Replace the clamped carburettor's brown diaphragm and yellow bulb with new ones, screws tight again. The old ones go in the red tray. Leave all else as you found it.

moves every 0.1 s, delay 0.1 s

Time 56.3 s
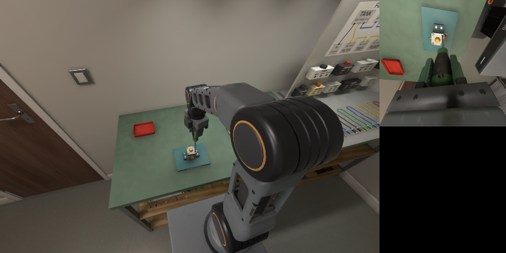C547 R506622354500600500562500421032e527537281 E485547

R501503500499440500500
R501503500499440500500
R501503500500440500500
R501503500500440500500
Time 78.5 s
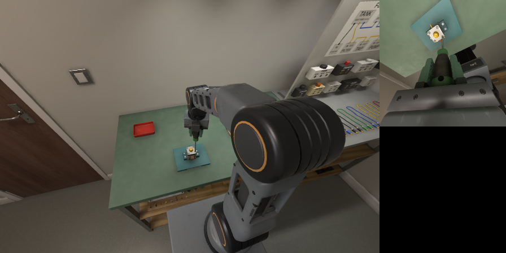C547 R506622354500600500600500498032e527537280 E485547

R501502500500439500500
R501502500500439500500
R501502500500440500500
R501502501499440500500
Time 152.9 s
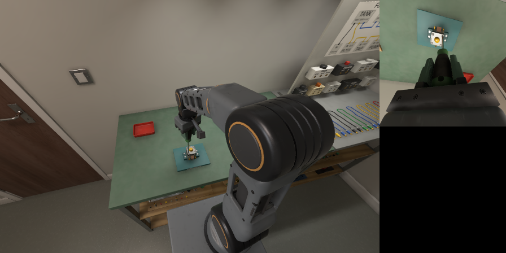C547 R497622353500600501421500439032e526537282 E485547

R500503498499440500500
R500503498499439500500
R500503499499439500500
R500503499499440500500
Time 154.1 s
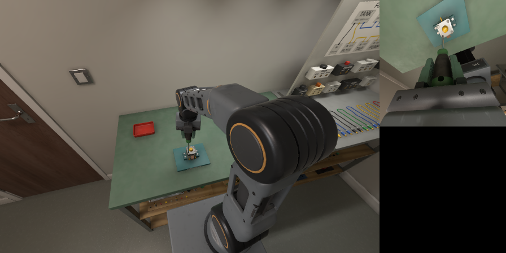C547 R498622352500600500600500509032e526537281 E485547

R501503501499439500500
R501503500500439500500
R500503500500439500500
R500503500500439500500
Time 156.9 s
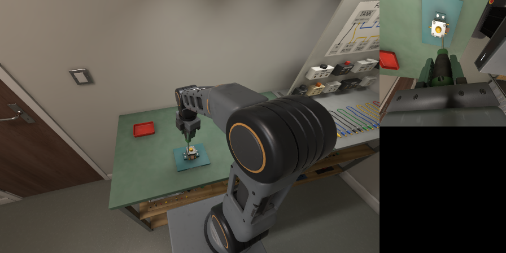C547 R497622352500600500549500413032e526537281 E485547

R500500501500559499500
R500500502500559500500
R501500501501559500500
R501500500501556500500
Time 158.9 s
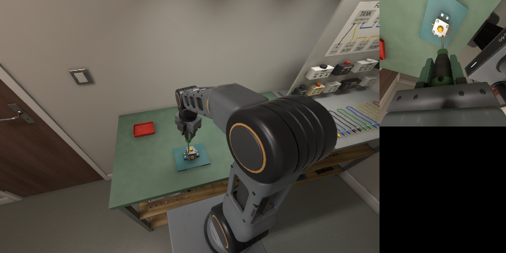C547 R497622352500600500583501445032e526537281 E485547

R501503500499439500500
R501503500499439500500
R501503500500439500500
R501503500500440500500
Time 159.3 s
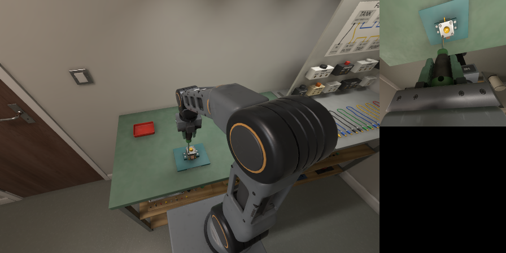C547 R498622352500600500595500530032e526537281 E485547

R501503500500440500500
R501503501500439500500
R500503500500439500500
R500503501500439499500
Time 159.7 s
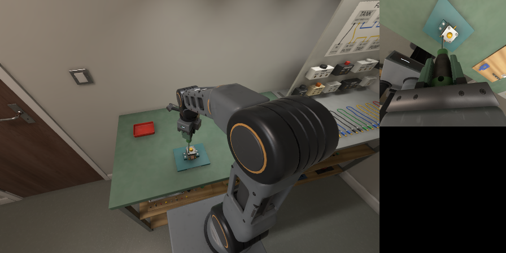C547 R498622352499600500537500593032e526537281 E485547

R500503501500439500500
R500503501499440500500
R499503500500444500500
R499500500500464500500
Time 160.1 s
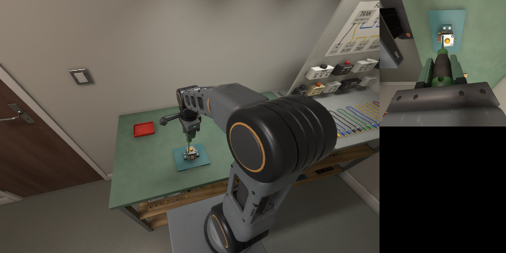C547 R498622353500600500451500587032e526537281 E485547

R500498499500490500500
R500497499500521500500
R501498499500546500500
R500499500500557500500
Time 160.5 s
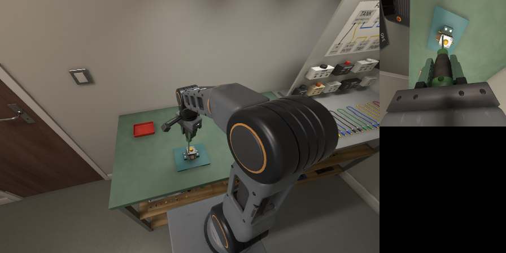C547 R498621352500600500437500578032e526537280 E485547

R500500500500559500500
R500500499500559500500
R500500499500559500500
R500500499500560500500
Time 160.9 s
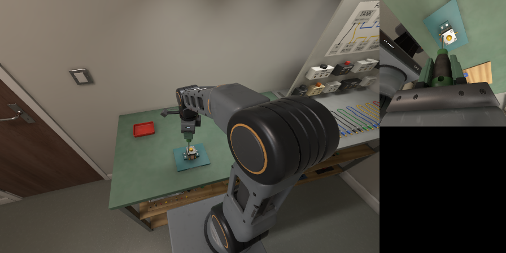C547 R498621352500600500519500598032e526537280 E485547

R500500499499560500500
R499500499500559500500
R499500500500559499500
R499499500500559500500
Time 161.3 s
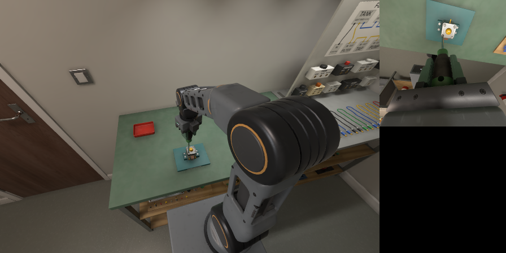C547 R498621352500600500588500547032e526537280 E485547

R499499500500560500500
R500500500500560500500
R499500500500559500500
R499500501500559500500
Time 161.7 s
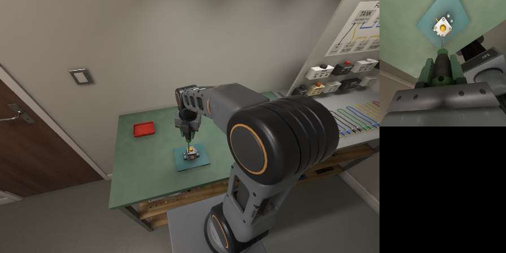C547 R497621352500600500592500461032e526537280 E485547

R499500501500559500500
R500500501500560499500
R500500501500560499500
R500500500500559500500
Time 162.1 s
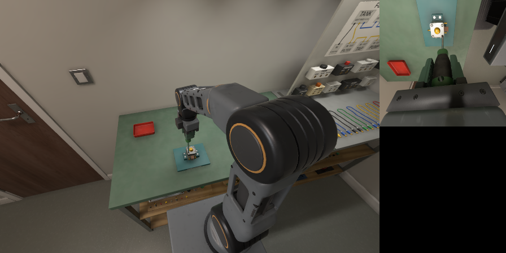C547 R497621352500600500528500404032e526537281 E485547

R500500500500559500500
R501499500500560500500
R501500501500556500500
R500503501500535500500
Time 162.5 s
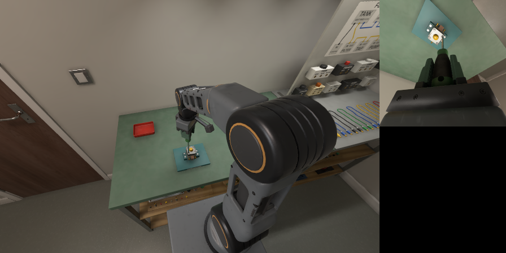C547 R497621353500600500443500418032e526537281 E485547

R500505500
R500504499
hold
hold
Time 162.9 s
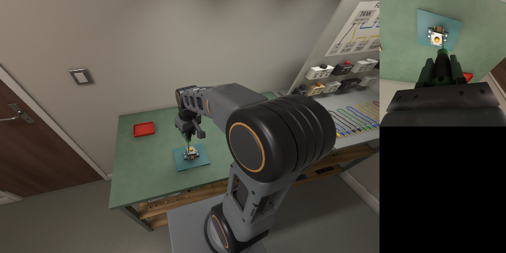C547 R497622353500600501421500439032e526537281 E485547

R500503499499476500500
R500503499499451500500
R500503499499441500500
R500503498499440500500
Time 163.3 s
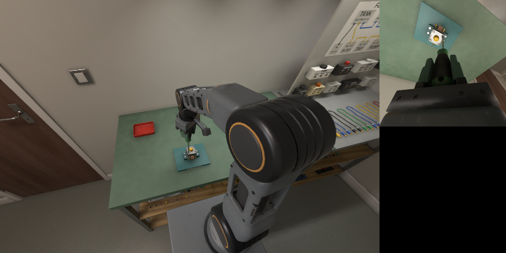C547 R497622353499600501446500416032e526537281 E485547

R500503498499440499500
R500503498499440499500
R501503499499440500500
R502503499499440500500
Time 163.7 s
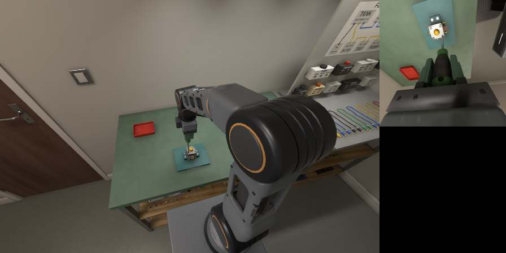C547 R497622352500600501530501405032e526537281 E485547

R501503499499440500500
R501503499500439500500
R501503499500439500500
R501503499500440500500
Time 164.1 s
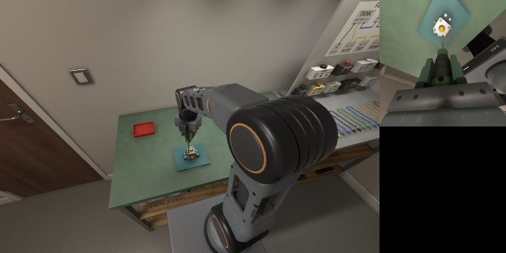C547 R497622352499600500593501463032e526537281 E485547

R501503500499440499500
R501503500499440500500
R501503500499440500500
R501503500500440500500
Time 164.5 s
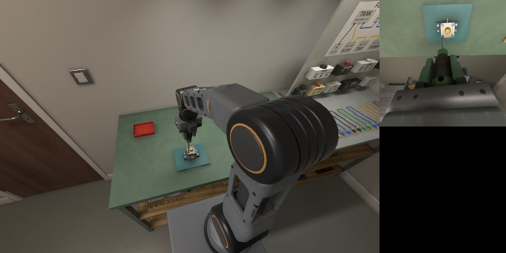C547 R498622352500600500588500548032e526537281 E485547

R501503500500440500500
R500503500500440500500
R500503501500440500500
R500503501499439500500
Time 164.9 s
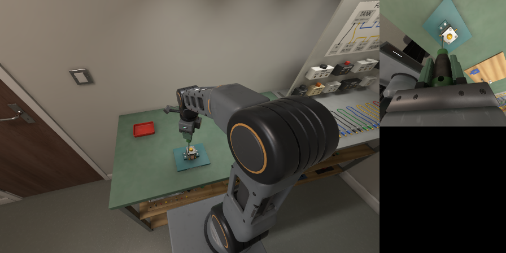C547 R498622352499600501519500598032e526537281 E485547

R500503501499439500500
R499503500500440500500
R499503499500440500500
R499503500500440500500
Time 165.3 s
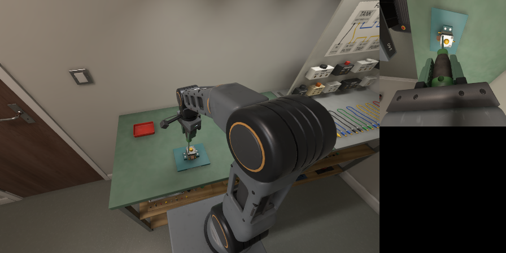C547 R498622353500600500436500577032e526537281 E485547

R499503500499440500500
R499503500499444500500
R500503499499464500500
R500503499500486500500
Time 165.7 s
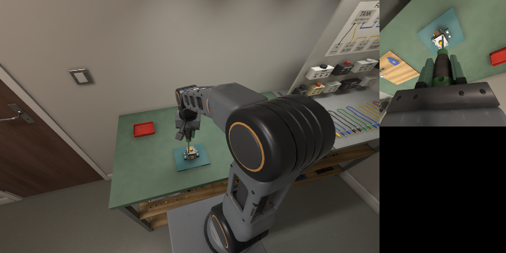C547 R498622353500600500400500502032e526537281 E485547

hold
R500503500499499500500
hold
hold
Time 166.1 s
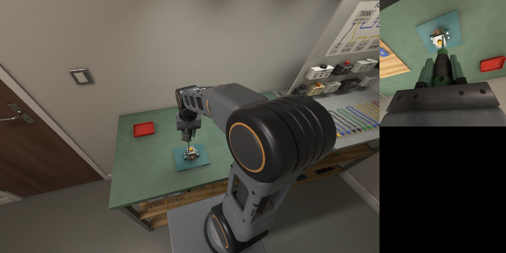C547 R498622353500600501400500491032e526537281 E485547

R500498499
R500493499500503500500
R500490500500522500500
R501490500499543500500
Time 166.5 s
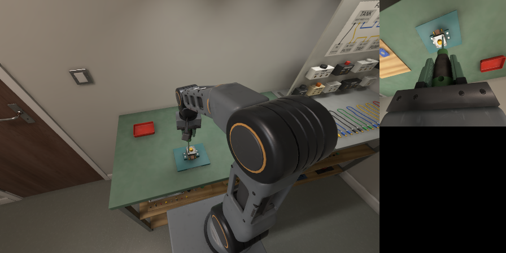C548 R498621353500600500400500493032e526537280 E485547

R501494501499554500500
R501498501500556499500
R502500501500555499500
R502500502500555500500
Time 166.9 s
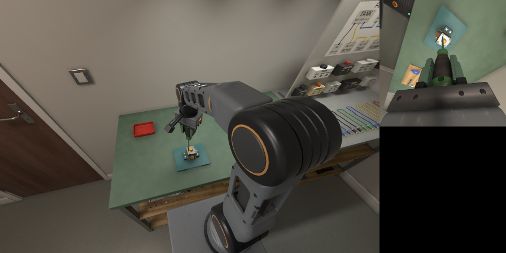C547 R498618353500600500421500561032e526537280 E485547

R503500503500556500500
R503500504500556499500
R503500504500555499500
R504499505500555500500
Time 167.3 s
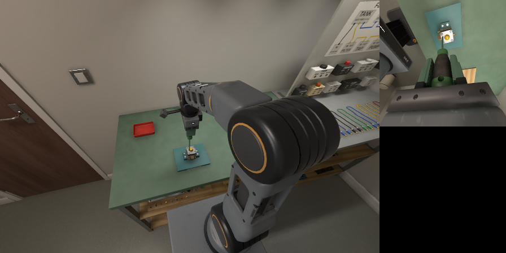C547 R499618354500600500491500600032e526537281 E485547

R504499505500556500500
R503500505500556500500
R503500506500556499500
R503500507500556499500
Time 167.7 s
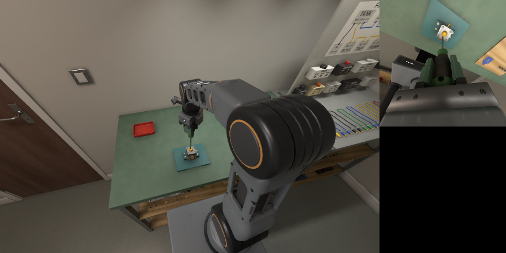C547 R501618356500600500568500574032e526538282 E485547

R503500507501555500500
R503500506501555500500
R503500505500556500500
R503500506500556500500
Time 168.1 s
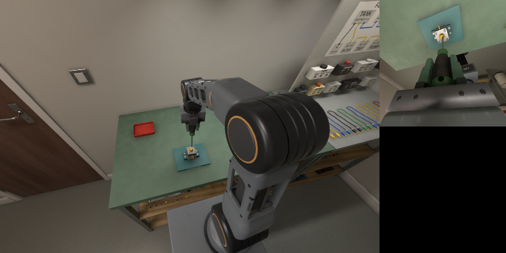C547 R502618359500600500600500500032e526538284 E485547

R503500506500555500500
R502499505500555500500
R502499505500556500500
R502500504500556499500
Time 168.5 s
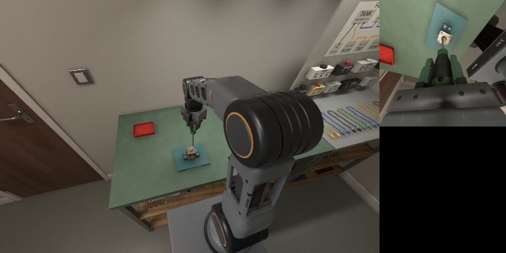C547 R503618361500600500567500426032e525538286 E485547

R501500503500556499500
R500500502501555500500
R500504502501555500500
R501508501500556500500
